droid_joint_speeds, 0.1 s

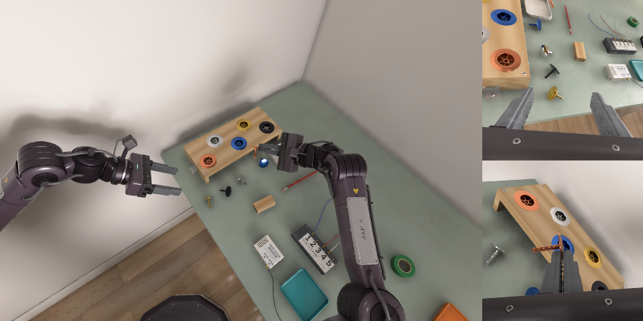R joints 97 64 -85 68 -53 44 -166, 659 -328 943, 48 74 -46, 79 -13 60, 2. L joints 86 30 -61 91 -66 17 -87, 535 -67 963, 8 -80 -59, -92 -29 27, 70. Torso joints 516. Camera 259 -226 1544, 51 -4 -86, -2 -100 4

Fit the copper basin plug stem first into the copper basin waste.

[0.39, 0.05, -0.77, 0.10, 0.58, 0.65, -0.24, 1.00, 0.25, -0.33, -0.08, -0.24, -0.11, -0.21, 0.32, 0.42, -0.001]
